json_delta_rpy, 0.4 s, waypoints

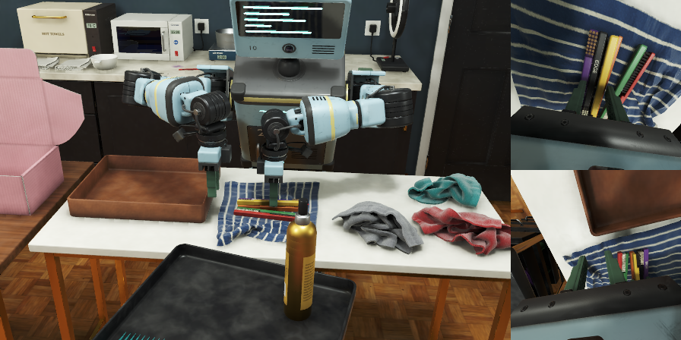R 584 -165 904, 1 1 -100, -100 0 -1, 31. L 483 -21 831, 0 1 -100, 100 3 0, 34. Base. Camera 1674 38 1477, -90 -8 -43, -9 100 1

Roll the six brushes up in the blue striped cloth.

{"right": {"position": {"x": 0.1, "y": 0.1, "z": 0.1}, "rotation": {"roll": -0.1, "pitch": 0.0, "yaw": 0.1}}, "left": {"position": {"x": 0.0, "y": 0.0, "z": 2.0}}}
